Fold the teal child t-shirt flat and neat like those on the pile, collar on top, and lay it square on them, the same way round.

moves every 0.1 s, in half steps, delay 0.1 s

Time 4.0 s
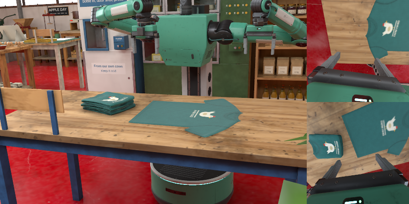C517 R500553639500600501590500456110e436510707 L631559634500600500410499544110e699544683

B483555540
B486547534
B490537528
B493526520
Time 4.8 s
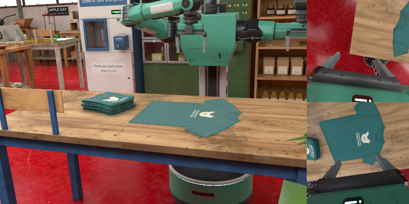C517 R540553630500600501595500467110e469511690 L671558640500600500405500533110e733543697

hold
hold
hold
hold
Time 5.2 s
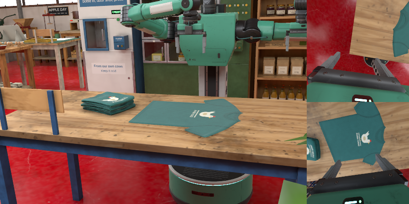C517 R541553630500600501595500468110e470510689 L671559640500600500405499533110e733544697

hold
hold
hold
hold
hold
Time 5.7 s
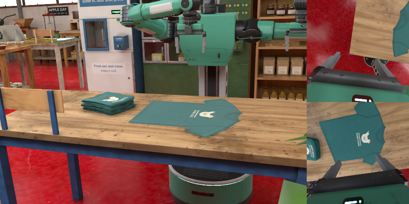C517 R540553630500600501595500468110e469510689 L671559640500600500405500533110e733544697

L500500502
L500504500500500502500
L502508498501502504500
L502510498501502506500
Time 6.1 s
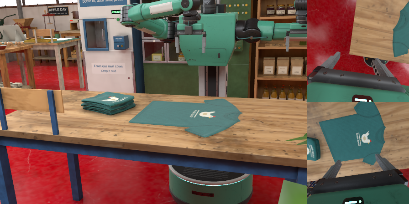C517 R540553630500600501595500468110e469510689 L671560640498600501406498533110e733545697

L503512496503502507500
L503516494503502507500e498520500
L501522492503504509500e498526500
L499526490502504510500e498528502
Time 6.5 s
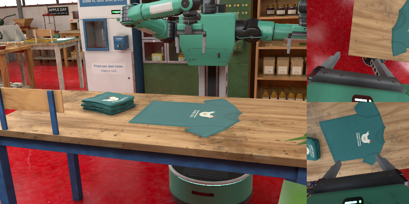C517 R540553630500600501595500468110e469510689 L672563638493600503407492535110e733549698

L499530490502506510500e498530502
L496532487502506512500e496534499
L492538487502508514500e492538497
L487538482502510514500e491536493
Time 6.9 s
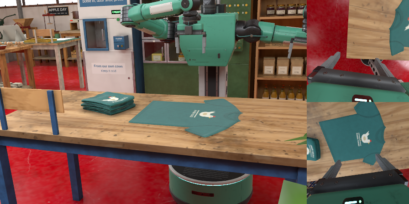C517 R540553630500600501595500468110e469510689 L672571635484599506409483539110e732557698

L481542481502512516500e487542490
L475546480502514516500e484544485
L469548477502516516500e481542479
L459550476502516516500e478544474
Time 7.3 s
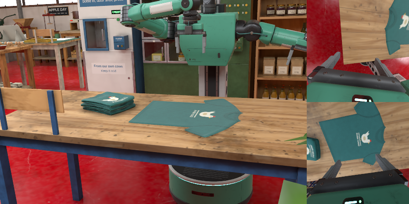C517 R540553630500600501595500467110e469510689 L667581630474596509416472547110e729566695

L451550475501518518500e472548470
L441548473499522518500e469544463
L434548470498524516500e464542456
L425544471496526516500e459538451
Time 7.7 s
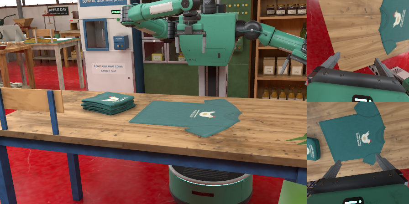C517 R540553630500600501595500468110e469510689 L656592624464592515428463559110e723575688

L417542472496528514500e455536447
L411538473494528513500e452530442
L407534474494530511500e447524437
L403528475493532509500e443516435
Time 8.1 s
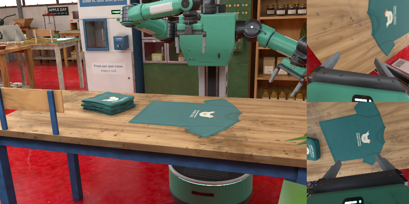C517 R540553630500600501595500468110e469510689 L638600618459589520446459573110e713581677

L400524477491534509500e441508433
L400520479489534506500e441500433
L402516481487534504500e439492432
L403512484486534500500e439484434
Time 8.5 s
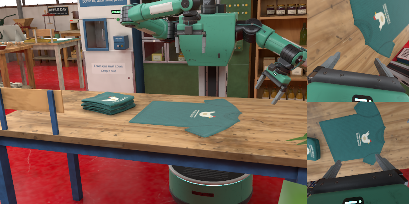C517 R540553630500600501595500467110e469510689 L617605613461589525467462587110e701581663

L407508484486534498500e439476436
L415506485486534498500e440470439
L421504486484532496500e442464443
L429502485483530493500e443460447
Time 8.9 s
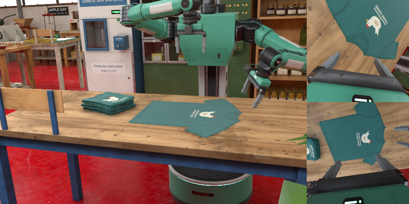C517 R540553630500600501595500467110e469510689 L600608609470592524489471595110e689575651

L437498487483530491500e445456451
L445498486483528491500e448454456
L452496483483526489500e451450460
L460494482483526489500e453452465
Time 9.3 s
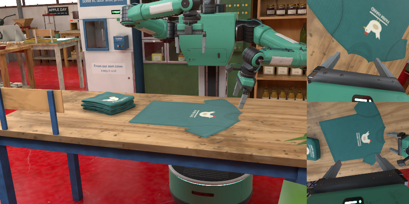C517 R540553630500600501595500467110e469510689 L588608605480596518508483598110e679565641

L466494483483524489500e456450469
L474492482483520489500e461452474
L481490481486518488500e465454479
L485490482487516490500e464458481
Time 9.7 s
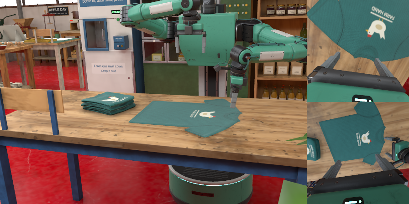C517 R540553630500600501595500468110e470510689 L582607601491599510522492597110e671555636

L488490484487514490500e470464485
L492492485489512490500e473466488
L494492487491508493500e477472491
L496492489493506495500e483480493
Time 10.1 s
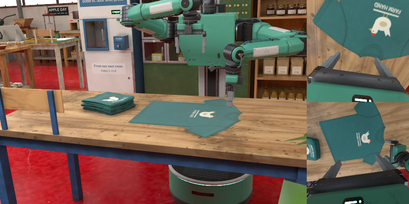C517 R540553630500600501595500468110e470510689 L581605597498600503530498595110e666547634

L497492493495506495500e488486496
L499494496496504497500e490488497
hold
hold
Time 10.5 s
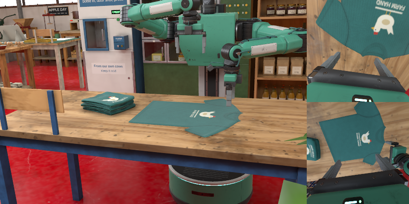C517 R540553630500600501595500467110e470510689 L580604595500600500533500594110e665545633

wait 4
L499496504
hold
hold
L499498504
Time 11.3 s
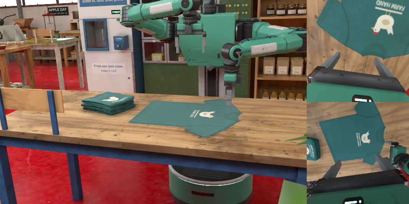C517 R540553630500600501595500468110e470510689 L580604596500600500533500594110e665545633

hold
R497500504500502500460 L499498504500500500460
R490506502500506500460 L498502502500500500460
R479514503500514500460 L498504502500500498460
R471522504500520500478 L498508502
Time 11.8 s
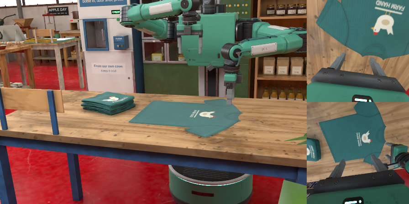C517 R538555630500600501593500463064e468511690 L580605596500600501533500594064e665545633

R467526505500522500500 L497508504498500500500
R465528503498524500500 L497508504
R463530503498524500500 L500508502
R459534504500528500500 L498510502
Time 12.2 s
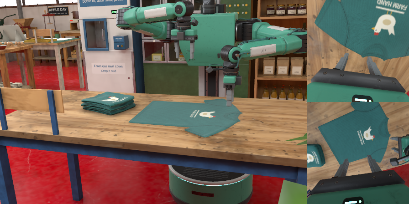C517 R531561630500600500585500448060e463514693 L580607596500600500533500594059e665546633

R457536504500530500500 L498512502
R455538503500530500500 L497512504
R453542503500532500500 L497512504
R451544503500534500500 L497512504
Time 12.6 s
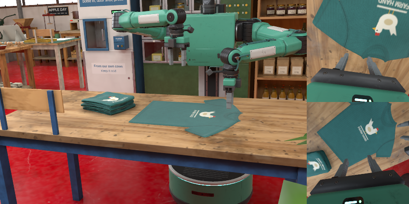C517 R522570630500600501572501430060e456518697 L580610596500600500533500594059e664547633

R451546505500534500500 L498514502
R449548505500534500500e473518520 L498514502
R449552505498536500500 L498514502
R449552503498536500500 L498514502
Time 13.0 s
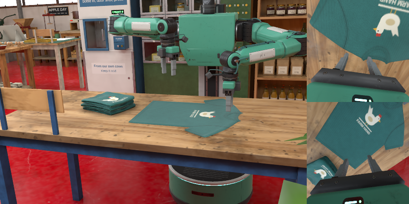C517 R512580631500600501552500415060e450522701 L579613596500600500533500594059e664549633

R449554503500536500500 L498514502
R447556502500536500500 L498514502
R449558505500536500500 L498514502
R449558505500536500500 L497514504
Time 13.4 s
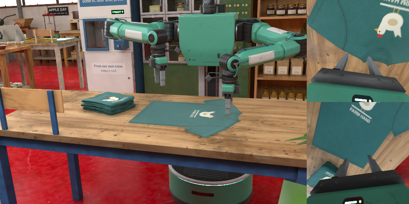C517 R501592631501600501528500404060e445528706 L579617596500600500533500594059e663551633

R451558503500534500500 L499514504
R451556503498534500500 L500514502
R455556503498532500500 L500512502
R455556503500532502500 L498512502
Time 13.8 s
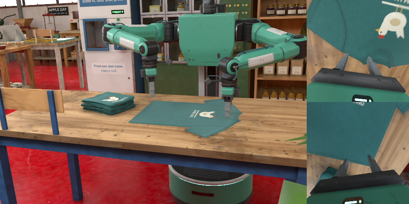C517 R491604631501600500504500400060e441534710 L578620596500600500533500594059e662552633

R457554502500530502500 L498512502
R459552502500528500500 L500512502
R463550503500526500500e495520507 L500510502
R465546503500524500500 L500508502
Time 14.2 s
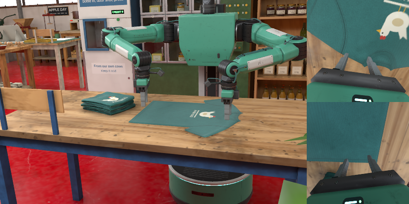C517 R482616632500600501483501401060e439539712 L578623596500600500533500594059e662554633

R467540501498524500500 L500508502
R471536504498520500500 L500508502
R475530504500516502500 L500506502
R486518502500510500500
